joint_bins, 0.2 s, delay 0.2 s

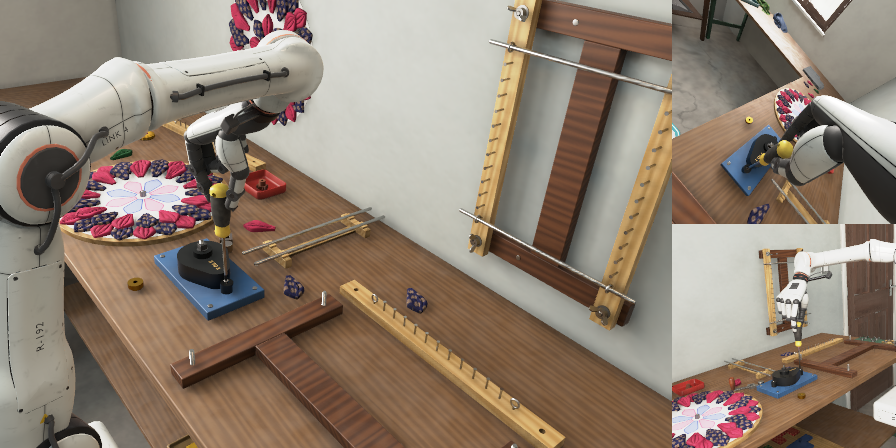R joints -16 4 91 7 102 -127, 469 265 1026, 5 4 -100, -29 96 3, 12, tips 21 43 176, 22 89 178, 9 64 89, -14 61 79, -31 59 73. Torso joints 336. Base. Camera 7 -564 1524, 57 65 -50, 77 -64 5

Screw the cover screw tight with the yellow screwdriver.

120 110 146 126 85 198 0 128 128 128 128 128 128 128 128 128 128 128 128 128 128 128 128 128 128 128
